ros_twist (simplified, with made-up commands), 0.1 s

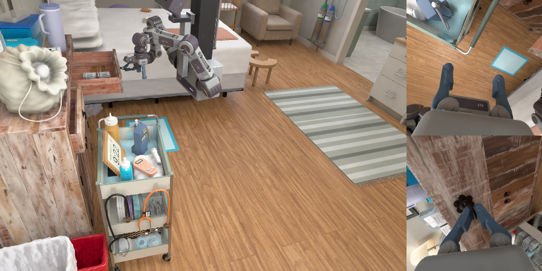R 321 -455 877, 91 -17 -39, -38 8 -92, 0. L 370 27 1062, 0 0 -100, 0 -100 0, 72. Base. Camera 826 1384 1736, -44 -67 -60, -87 49 9

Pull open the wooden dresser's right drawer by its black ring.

right_twist: {linear: {x: -0.006, y: 0.001, z: 0.001}, angular: {x: 0.00, y: 0.02, z: 0.02}}
right_gripper: {position: 0.040}
left_twist: {linear: {x: 0.000, y: 0.000, z: 0.000}, angular: {x: 0.00, y: 0.00, z: 0.00}}
left_gripper: {position: 0.072}
cmd_vel: {linear: {x: 0.000, y: 0.000}, angular: {z: 0.00}}
